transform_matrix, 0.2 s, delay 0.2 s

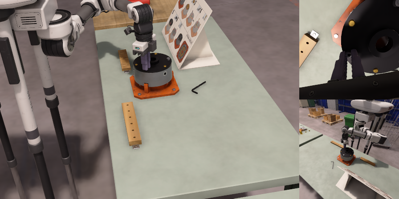R 564 44 130, 0 1 -100, 45 89 1, 11. Base. Camera 662 -1490 976, -5 83 -55, 100 2 -6
matrix: -0.893 0.450 0.003 0.564 0.450 0.893 0.005 0.044 0.000 0.006 -1.000 0.130; gripper: 0.011
base: 0.000 0.000 0.000

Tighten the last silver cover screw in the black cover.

matrix: -0.906 0.423 0.004 0.564 0.423 0.906 0.003 0.044 -0.002 0.004 -1.000 0.130; gripper: 0.026
